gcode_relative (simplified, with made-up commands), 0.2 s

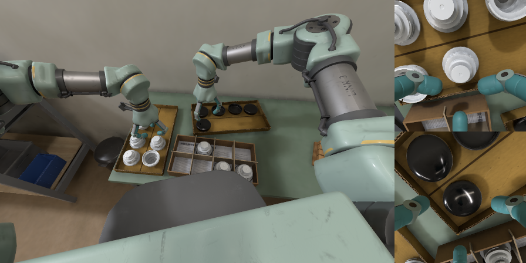R 545 -128 104, 0 -1 -100, -96 -29 0, 81, tips 0 -48 147, 42 24 146, -42 24 147. L 471 103 103, 0 0 -100, 100 0 0, 44, tips 0 30 132, 26 -15 132, -26 -15 132. Base. Camera 100 -8 592, 57 -11 -81, -19 -98 1

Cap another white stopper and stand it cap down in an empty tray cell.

T1 G91 G1 X-0.2 Y-2.1 Z-0.2 A0.1 B-0.1 C0.0 S80.5
T2 G91 G1 X-0.2 Y-2.1 Z0.3 A0.2 B0.0 C0.0 S44.1
M100 (base) -0.2 -0.2 -0.1
